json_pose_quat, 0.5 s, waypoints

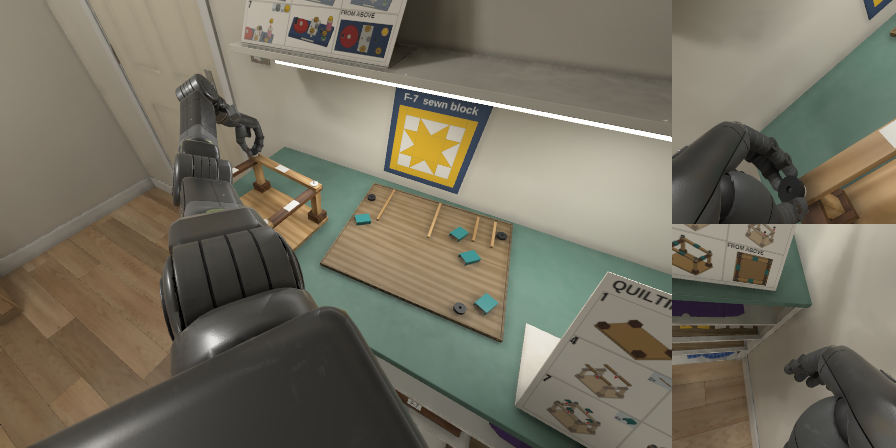R 277 -376 204, -25 4 -97, 95 -16 -26, 96, tips 15 -12 123, 21 106 124, 4 106 125, -13 107 122, -28 104 102. L 153 866 169, 0 0 -100, -90 -44 0, 17, tips 21 -31 124, 24 -65 126, 5 -61 124, -10 -43 56, -22 -42 51. Base. Head 62 46. Camera 28 73 618, 32 61 -72, 88 -47 0
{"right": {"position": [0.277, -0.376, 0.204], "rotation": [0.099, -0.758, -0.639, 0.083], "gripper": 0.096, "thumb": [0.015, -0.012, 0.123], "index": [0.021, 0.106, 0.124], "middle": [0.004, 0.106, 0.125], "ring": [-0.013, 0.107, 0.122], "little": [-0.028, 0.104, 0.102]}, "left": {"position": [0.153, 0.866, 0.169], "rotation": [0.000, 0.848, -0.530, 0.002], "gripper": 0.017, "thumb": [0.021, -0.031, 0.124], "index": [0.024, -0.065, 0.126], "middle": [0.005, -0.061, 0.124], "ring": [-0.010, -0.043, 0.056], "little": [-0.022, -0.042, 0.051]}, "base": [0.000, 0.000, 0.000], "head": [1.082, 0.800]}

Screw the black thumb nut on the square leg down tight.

{"left": {"position": [0.153, 0.865, 0.169], "rotation": [0.000, 0.884, -0.468, 0.003], "gripper": 0.011, "thumb": [0.021, -0.030, 0.124], "index": [0.024, -0.066, 0.126], "middle": [0.005, -0.062, 0.124], "ring": [-0.010, -0.042, 0.056], "little": [-0.021, -0.041, 0.051]}}
